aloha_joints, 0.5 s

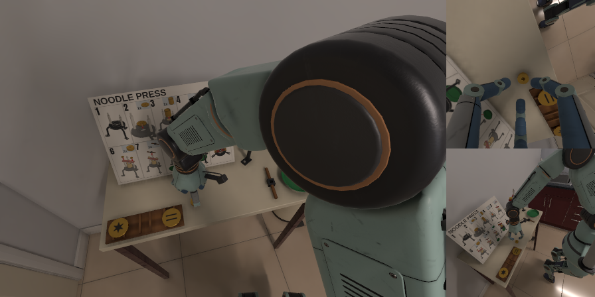R joints -40 24 109 -9 41 -90, 340 300 70, 1 0 -100, -73 68 -1, 40, tips 0 -28 147, 24 14 147, -25 14 147. Torso joints 260. Base. Camera 49 210 653, 62 0 -78, 0 -100 0
[-0.705, 0.411, 1.905, -0.161, 0.714, -1.567, 0.28, 0.000, -0.028, 0.147, 0.024, 0.014, 0.147, -0.025, 0.014, 0.147, 0.260, 0.000, 0.000, 0.000]

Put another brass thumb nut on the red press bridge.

[-0.711, 0.426, 1.905, -0.155, 0.706, -1.566, 0.28, 0.000, -0.028, 0.147, 0.024, 0.014, 0.147, -0.025, 0.014, 0.146, 0.260, 0.000, 0.000, 0.000]
